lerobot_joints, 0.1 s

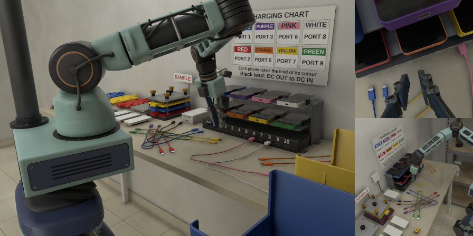R joints 23 72 72 101 -92 63 69, 572 215 65, 29 5 -96, 18 -98 0, 22. Torso joints 387. Base. Camera -117 -689 417, 47 84 -28, 87 -50 -3
{"j1.pos": 23.1, "j2.pos": 71.8, "j3.pos": 72.4, "j4.pos": 101.3, "j5.pos": -91.6, "j6.pos": 63.1, "j7.pos": 68.9, "grip.pos": 16, "t1.pos": 387.2, "forward.pos": 0.0, "left.pos": 0.0, "turn_left.pos": 0.0}

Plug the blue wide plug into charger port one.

{"j1.pos": 16.7, "j2.pos": 71.6, "j3.pos": 71.9, "j4.pos": 100.1, "j5.pos": -91.7, "j6.pos": 64.6, "j7.pos": 75.6, "grip.pos": 16, "t1.pos": 387.1, "forward.pos": -0.1, "left.pos": 0.0, "turn_left.pos": 0.0}
